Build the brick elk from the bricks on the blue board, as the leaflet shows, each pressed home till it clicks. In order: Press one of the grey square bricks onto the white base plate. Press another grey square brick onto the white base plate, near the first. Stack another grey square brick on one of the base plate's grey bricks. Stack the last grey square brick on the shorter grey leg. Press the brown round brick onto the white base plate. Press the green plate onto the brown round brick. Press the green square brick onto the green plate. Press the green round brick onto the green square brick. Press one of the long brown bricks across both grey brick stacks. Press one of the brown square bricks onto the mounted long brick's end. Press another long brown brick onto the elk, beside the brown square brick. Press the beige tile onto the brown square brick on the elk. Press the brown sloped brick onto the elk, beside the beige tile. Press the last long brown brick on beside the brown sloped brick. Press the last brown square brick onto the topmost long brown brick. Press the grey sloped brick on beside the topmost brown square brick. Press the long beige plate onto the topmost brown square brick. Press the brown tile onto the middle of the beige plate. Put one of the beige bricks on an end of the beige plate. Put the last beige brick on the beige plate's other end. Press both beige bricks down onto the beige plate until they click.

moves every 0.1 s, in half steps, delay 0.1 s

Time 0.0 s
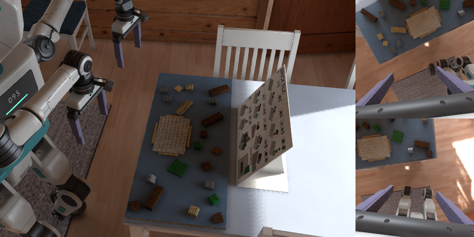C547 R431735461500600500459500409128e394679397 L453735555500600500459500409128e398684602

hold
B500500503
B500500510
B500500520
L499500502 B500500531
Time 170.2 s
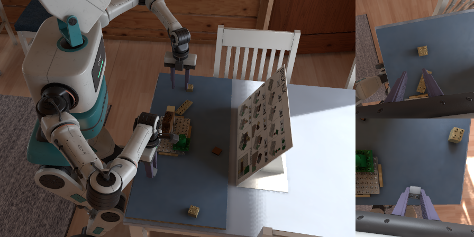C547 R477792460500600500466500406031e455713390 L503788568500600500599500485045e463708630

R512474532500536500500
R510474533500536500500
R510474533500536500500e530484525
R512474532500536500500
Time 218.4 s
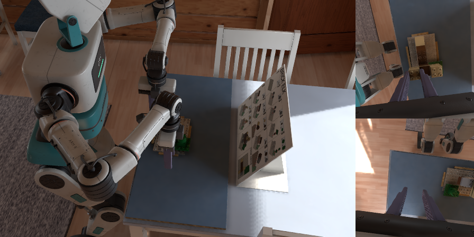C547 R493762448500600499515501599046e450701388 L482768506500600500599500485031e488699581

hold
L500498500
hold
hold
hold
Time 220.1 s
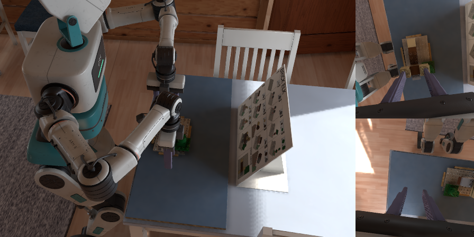C547 R493762448500600499515501599046e450701388 L490763505500600500599500486054e488697580

hold
hold
L500504500
L503508499
L503508499
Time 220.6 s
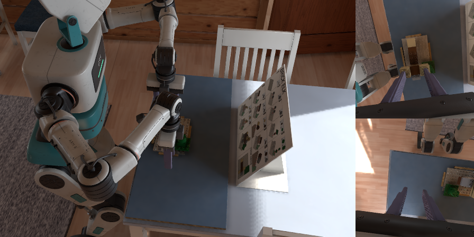C547 R493762448500600499515501599046e450701388 L490764505500600500599500486054e488698580

L500506500
L500508500
L500510500
L500514500502500501500
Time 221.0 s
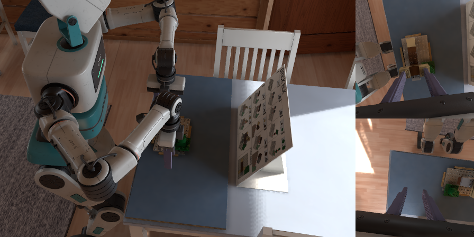C547 R493762448500600499515501599046e450701388 L490764504500600500599500485054e488698580

L500516500
L500520500
L500522500
hold
hold
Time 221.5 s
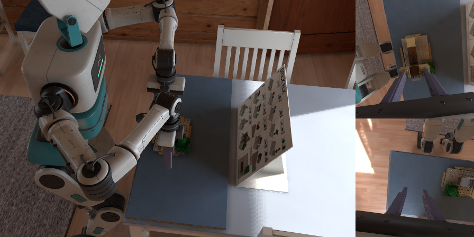C547 R493762448500600499515501599046e450701388 L490765504500600500599500485055e488698579

hold
L500524500
L500526500
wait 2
L499504502
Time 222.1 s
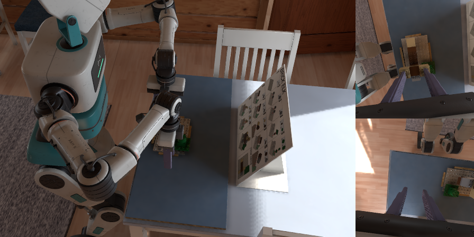C547 R493762448500600499515501599046e450701387 L490765504500600500599500485054e488699579

L500488504
L505470516
L511460531
R500500500 L520470559
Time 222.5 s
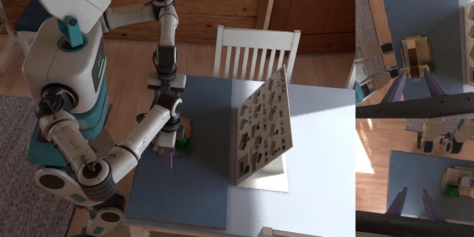C547 R493762448500600499515501599046e450701387 L491761507500600500599500485054e488697581

L529486582e483492577
L533494598
L535496603500500500500
L534496605
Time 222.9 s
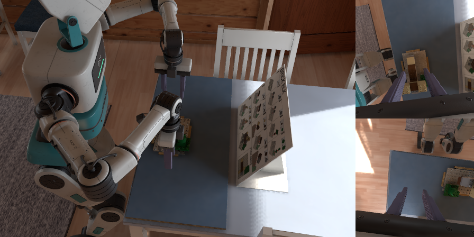C547 R493762448500600500515500599046e450701387 L498758528500600500599500485054e482696601

L536496606
L537496604
L536496601
L532498592
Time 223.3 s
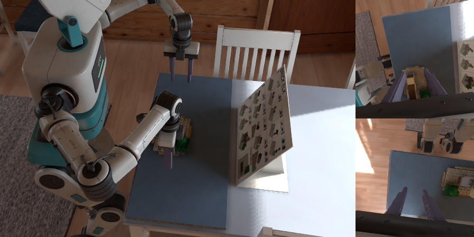C547 R493762448500600500515500599046e450701387 L505757548500600499599500485054e476698615

L526502578
L518514555
L512524532e487506516
L506524515e494502506
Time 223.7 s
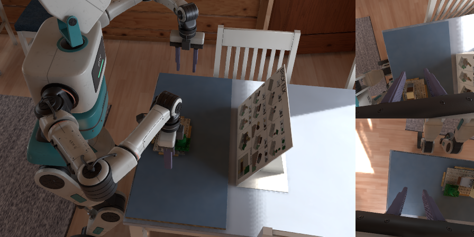C547 R493762448500600499515501599046e450701387 L510759563500600500599500485054e468701624

L503514504
L500508500
hold
hold
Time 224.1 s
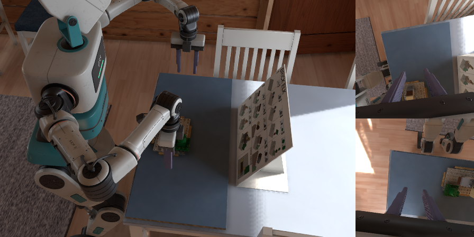C547 R493762448500600499515501599046e450701387 L510762564500600500599500485054e467701625

hold
hold
hold
hold
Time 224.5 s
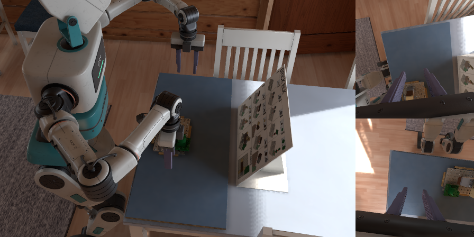C547 R493762448500600499515501599046e450701388 L510762564500600500599500485054e467701625

hold
hold
hold
hold
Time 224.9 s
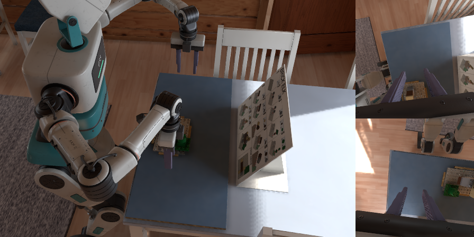C547 R493762448500600499515501599046e450701388 L510762564500600500599500485054e468701625

done
